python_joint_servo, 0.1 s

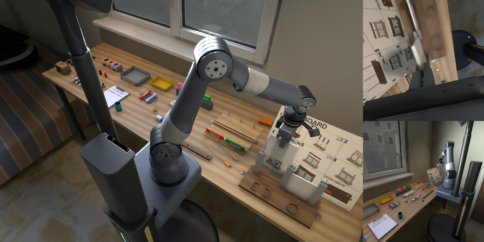R joints 48 30 85 0 65 -138, 358 -335 1049, 0 0 -100, -100 1 0, 5. Torso joints 554. Base. Camera -342 -417 1792, 54 45 -71, 61 -79 -4
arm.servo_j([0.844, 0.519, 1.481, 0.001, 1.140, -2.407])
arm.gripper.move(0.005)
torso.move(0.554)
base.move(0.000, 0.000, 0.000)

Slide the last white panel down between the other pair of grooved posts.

arm.servo_j([0.843, 0.528, 1.486, 0.001, 1.127, -2.407])
arm.gripper.move(0.000)
